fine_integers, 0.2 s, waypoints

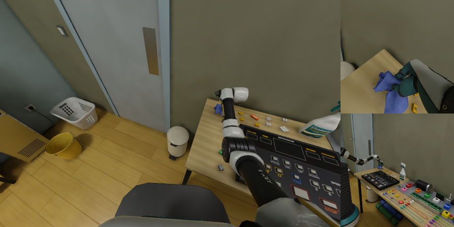R 673 -337 69, -1 0 -100, 98 -21 -1, 6, tips 16 31 125, 21 52 126, 4 52 127, -12 43 120, -27 49 109. Base. Camera 77 0 649, 66 4 -75, 5 -100 0
67296,-33700,6922,-24352,-19777,53,607,1563,3089,12527,2138,5202,12617,397,5191,12671,-1156,4323,11980,-2711,4884,10917,0,0,0

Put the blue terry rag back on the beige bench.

67272,-33601,3986,-24421,-19698,55,5,2014,7547,10200,1825,2519,11317,522,3812,11861,-1100,4159,11882,-2704,4882,10918,25,65,0
